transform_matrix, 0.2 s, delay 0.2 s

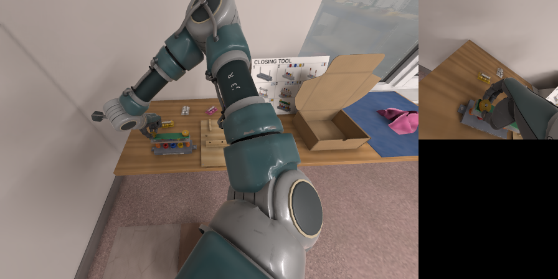R 533 -260 119, 0 1 -100, 53 -85 0, 20, tips 12 30 124, 25 65 126, 7 66 125, -10 43 56, -22 42 51. Base. Head -54 50. Camera 88 -86 569, 39 -50 -77, -80 -59 -2
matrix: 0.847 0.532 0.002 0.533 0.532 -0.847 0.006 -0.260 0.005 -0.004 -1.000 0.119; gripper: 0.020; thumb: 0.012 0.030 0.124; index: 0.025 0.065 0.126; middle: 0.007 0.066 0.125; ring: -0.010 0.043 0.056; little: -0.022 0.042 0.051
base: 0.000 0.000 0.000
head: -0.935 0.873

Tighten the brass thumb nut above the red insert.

matrix: 0.965 0.264 0.001 0.532 0.264 -0.965 0.009 -0.259 0.003 -0.008 -1.000 0.119; gripper: 0.004; thumb: 0.024 0.062 0.109; index: 0.021 0.046 0.119; middle: 0.005 0.048 0.118
base: 0.000 0.000 -0.001
